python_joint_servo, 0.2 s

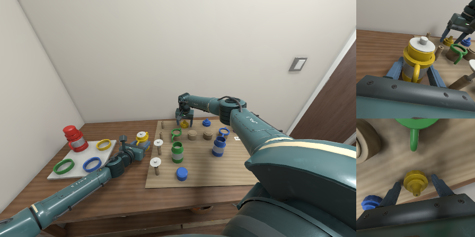R joints 79 41 -94 42 -96 69 -130, 615 -460 845, 14 -14 -98, 73 69 1, 78. L joints 61 6 -92 67 -12 -15 -99, 593 -158 865, 63 -72 -30, -76 -65 -1, 57. Torso joints 387. Base. Head -35 34. Camera 102 -51 1334, 68 -47 -56, -57 -82 0
right.servo_j([1.387, 0.718, -1.634, 0.738, -1.675, 1.207, -2.266])
right.gripper.move(0.078)
left.servo_j([1.072, 0.112, -1.600, 1.174, -0.214, -0.268, -1.731])
left.gripper.move(0.057)
torso.move(0.387)
base.move(0.000, 0.000, 0.000)
head.move(-0.607, 0.592)

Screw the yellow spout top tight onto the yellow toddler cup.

right.gripper.move(0.038)
left.gripper.move(0.048)
head.move(-0.606, 0.592)
